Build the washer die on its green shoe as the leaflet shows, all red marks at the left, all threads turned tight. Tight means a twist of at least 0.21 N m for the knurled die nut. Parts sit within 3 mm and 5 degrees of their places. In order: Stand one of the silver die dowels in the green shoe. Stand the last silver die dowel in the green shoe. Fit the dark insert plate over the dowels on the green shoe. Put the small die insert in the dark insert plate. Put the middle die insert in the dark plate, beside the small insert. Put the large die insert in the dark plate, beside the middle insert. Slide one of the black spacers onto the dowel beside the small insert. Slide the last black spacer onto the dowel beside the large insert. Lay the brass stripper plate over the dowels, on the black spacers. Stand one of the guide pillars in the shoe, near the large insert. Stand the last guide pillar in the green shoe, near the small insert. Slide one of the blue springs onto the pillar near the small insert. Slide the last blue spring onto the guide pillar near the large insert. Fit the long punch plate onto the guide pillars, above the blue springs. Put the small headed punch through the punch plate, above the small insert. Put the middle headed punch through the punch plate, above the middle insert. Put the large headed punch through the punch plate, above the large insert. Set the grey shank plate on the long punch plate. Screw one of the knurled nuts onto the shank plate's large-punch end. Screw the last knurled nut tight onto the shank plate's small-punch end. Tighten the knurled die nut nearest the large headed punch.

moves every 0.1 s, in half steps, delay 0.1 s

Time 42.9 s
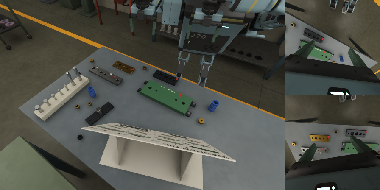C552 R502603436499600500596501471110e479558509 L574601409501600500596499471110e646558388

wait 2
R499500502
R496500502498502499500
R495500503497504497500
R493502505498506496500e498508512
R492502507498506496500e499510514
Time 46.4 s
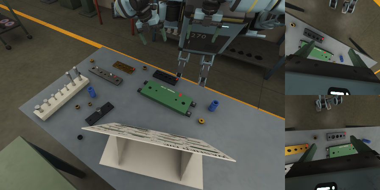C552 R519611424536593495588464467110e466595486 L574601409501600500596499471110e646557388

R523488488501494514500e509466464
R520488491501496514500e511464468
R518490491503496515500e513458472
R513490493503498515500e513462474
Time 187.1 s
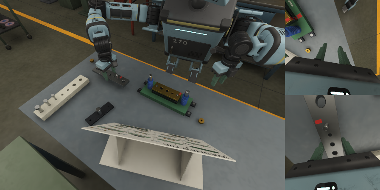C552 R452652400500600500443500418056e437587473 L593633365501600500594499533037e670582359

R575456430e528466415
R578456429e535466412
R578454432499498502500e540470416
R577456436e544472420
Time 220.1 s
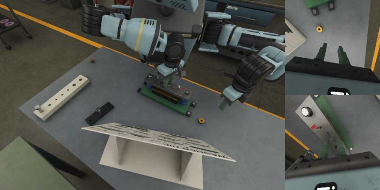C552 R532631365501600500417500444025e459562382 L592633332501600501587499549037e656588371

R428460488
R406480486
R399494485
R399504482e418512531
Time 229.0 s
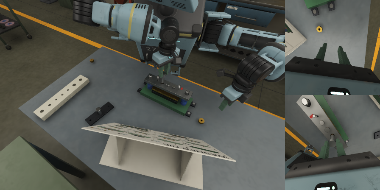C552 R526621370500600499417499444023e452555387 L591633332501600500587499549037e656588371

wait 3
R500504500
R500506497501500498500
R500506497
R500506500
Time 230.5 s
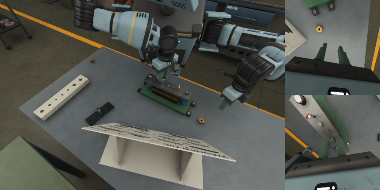C552 R526629370500600500417500444023e452559385 L591633332501600500587499549037e656588371

R500526500
R500520500
hold
R500504500
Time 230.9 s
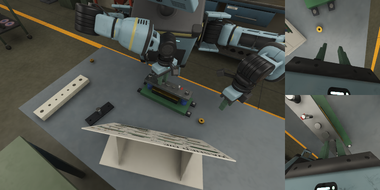C552 R526635370500600500417500444023e453561383 L591633332501600500587499549037e656588371

hold
hold
R500506500500500500510
R500506500500500500506
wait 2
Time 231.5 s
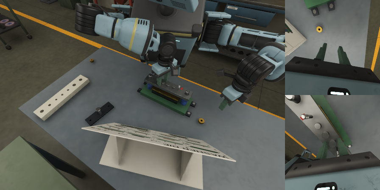C552 R526635370500600499417500444031e453561383 L591633332501600500587499549037e656588371

R498500499
R498492499
R497472497500504500500
R494448498500512500500e491468521
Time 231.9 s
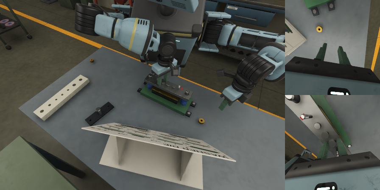C552 R526634369500600500417500444029e453561383 L591633332501600500587499549037e656588371

R473438491500524500500e475466528
R444444480500534500500e451476532
R420466469500540500500e434488534
R408494464500542500500e431500531
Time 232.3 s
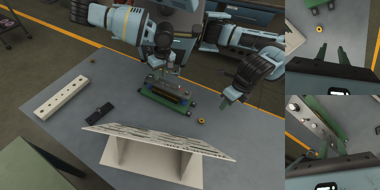C552 R520623367500600499409500458029e447555389 L592633332501600500587499549037e656588371

R407512466500542500506
R407520466500542500500
R405526464500542500509
R407526466502540501500
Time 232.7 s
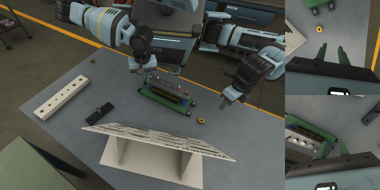C552 R499624360501600499401501490035e431557396 L591633332501600500587499549037e656588371

R407526466500540503509
R408526464499542502500e456516529
R408524464499542502509e460516527
R407524466500540500500e457534522
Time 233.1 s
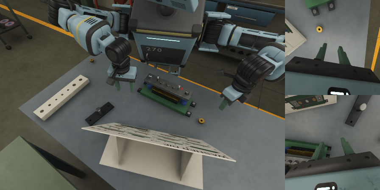C552 R478630353500600500402501521053e420562402 L591633332501600500587499549037e656588371

R407526466500540500500e456544519
R407530466499542502500
R417530469499538502500
R427534472499534502500
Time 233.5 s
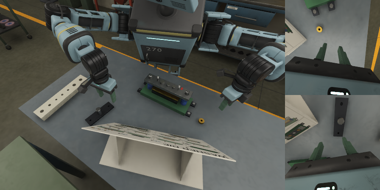C552 R457636346500600500414501551062e411570406 L591633332501600500587499549037e656588371

R447534480500526500503
R466532488500520500500
R483526492499512502500
R495518496
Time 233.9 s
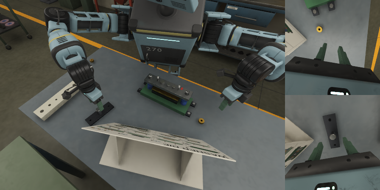C552 R444643341500600500427501568065e408575408 L591633332501600500587499549037e656588371

R500508500
R502504501
R500502500
hold
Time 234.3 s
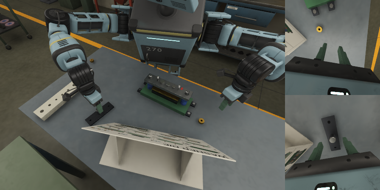C552 R444645341500600499428500569065e408576407 L591633332501600500587499549037e656588371

hold
hold
R502510501
R502522501501500498500
R502534501
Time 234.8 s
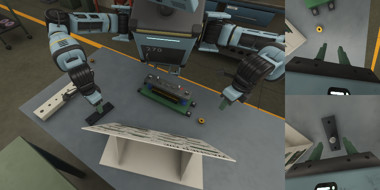C552 R444646341500600499428500569065e408576407 L591633332501600500587499549037e656588371

R502542501
R502544501500498500500e503514490
R500542500e503508493
R500534500500500500500e501510496
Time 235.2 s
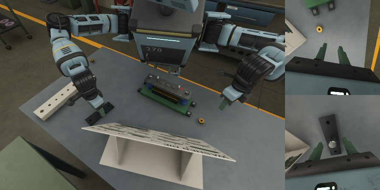C552 R444655341500600500427500569065e408579406 L591633332501600500587499549037e656588371

R500526500
R500516500
R500506500500500500460
R500502500500500500460
